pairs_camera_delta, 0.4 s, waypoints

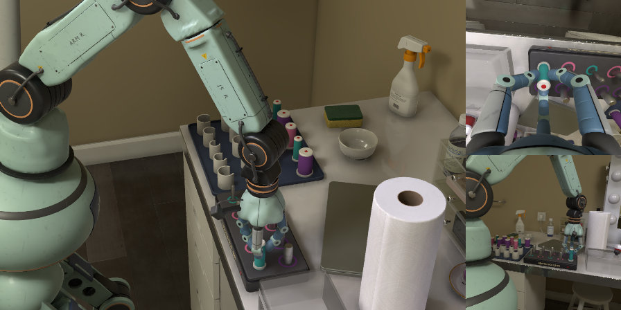R 54 184 1479, -1 81 59, 19 -57 80, 15, tips 0 -15 146, 14 8 146, -13 8 146. Base. Camera 1101, 0 -81 -58

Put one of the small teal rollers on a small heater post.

position x=-1 y=+1 z=+1 rotation rx=+0.0 ry=+0.0 rz=-0.1 grip=-14 thumb thumb_x=+0 thumb_y=+3 thumb_z=-1 index index_x=-4 index_y=-2 index_z=-1 middle middle_x=+3 middle_y=-2 middle_z=-1 | base forward=+0 left=+0 turn_left=+0.0
